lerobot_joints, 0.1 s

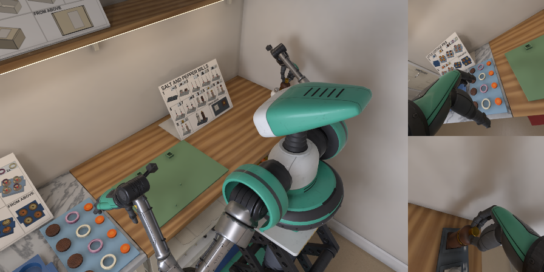R joints 65 63 -28 61 21 -110 80, 448 -684 187, 0 0 -100, -34 -94 0, 17, tips 15 30 124, 24 62 125, 6 63 125, -10 42 56, -22 42 51. L joints -3 55 55 126 63 -108 16, 343 480 239, 0 0 -100, -96 -26 0, 96, tips 15 12 123, 21 -106 124, 4 -106 125, -13 -107 122, -28 -104 102. Torso joints 266. Base. Camera -231 702 1037, 52 -55 -65, -73 -69 0
{"right_j1.pos": 65.4, "right_j2.pos": 63.4, "right_j3.pos": -28.4, "right_j4.pos": 61.4, "right_j5.pos": 20.7, "right_j6.pos": -110.2, "right_j7.pos": 80.2, "right_grip.pos": 18, "right_thumb_x.pos": 15.2, "right_thumb_y.pos": 30.3, "right_thumb_z.pos": 124.1, "right_index_x.pos": 23.8, "right_index_y.pos": 62.2, "right_index_z.pos": 124.9, "right_middle_x.pos": 5.9, "right_middle_y.pos": 62.6, "right_middle_z.pos": 125.4, "right_ring_x.pos": -10.4, "right_ring_y.pos": 42.0, "right_ring_z.pos": 56.1, "right_little_x.pos": -21.8, "right_little_y.pos": 41.6, "right_little_z.pos": 51.0, "left_j1.pos": -3.3, "left_j2.pos": 54.7, "left_j3.pos": 55.1, "left_j4.pos": 126.4, "left_j5.pos": 63.0, "left_j6.pos": -107.8, "left_j7.pos": 15.8, "left_grip.pos": 100, "left_thumb_x.pos": 15.1, "left_thumb_y.pos": 12.0, "left_thumb_z.pos": 123.1, "left_index_x.pos": 21.1, "left_index_y.pos": -105.7, "left_index_z.pos": 124.2, "left_middle_x.pos": 4.0, "left_middle_y.pos": -106.2, "left_middle_z.pos": 125.3, "left_ring_x.pos": -12.5, "left_ring_y.pos": -106.9, "left_ring_z.pos": 121.5, "left_little_x.pos": -28.1, "left_little_y.pos": -104.4, "left_little_z.pos": 102.2, "t1.pos": 266.0, "forward.pos": 0.0, "left.pos": 0.0, "turn_left.pos": 0.0}

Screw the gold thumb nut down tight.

{"right_j1.pos": 66.0, "right_j2.pos": 63.0, "right_j3.pos": -28.8, "right_j4.pos": 60.8, "right_j5.pos": 20.0, "right_j6.pos": -110.6, "right_j7.pos": 80.0, "right_grip.pos": 2, "right_thumb_x.pos": 16.1, "right_thumb_y.pos": 38.7, "right_thumb_z.pos": 121.8, "right_index_x.pos": 23.1, "right_index_y.pos": 58.8, "right_index_z.pos": 123.9, "right_middle_x.pos": 6.1, "right_middle_y.pos": 57.3, "right_middle_z.pos": 123.4, "right_ring_x.pos": -10.6, "right_ring_y.pos": 42.1, "right_ring_z.pos": 55.8, "right_little_x.pos": -21.1, "right_little_y.pos": 40.9, "right_little_z.pos": 51.6, "left_j1.pos": -3.4, "left_j2.pos": 54.7, "left_j3.pos": 55.1, "left_j4.pos": 126.4, "left_j5.pos": 63.0, "left_j6.pos": -107.8, "left_j7.pos": 15.8, "left_grip.pos": 100, "left_thumb_x.pos": 15.0, "left_thumb_y.pos": 12.0, "left_thumb_z.pos": 123.1, "left_index_x.pos": 21.1, "left_index_y.pos": -105.7, "left_index_z.pos": 124.2, "left_middle_x.pos": 4.0, "left_middle_y.pos": -106.2, "left_middle_z.pos": 125.3, "left_ring_x.pos": -12.6, "left_ring_y.pos": -106.9, "left_ring_z.pos": 121.5, "left_little_x.pos": -28.2, "left_little_y.pos": -104.4, "left_little_z.pos": 102.2, "t1.pos": 266.1, "forward.pos": 0.0, "left.pos": 0.0, "turn_left.pos": 0.0}
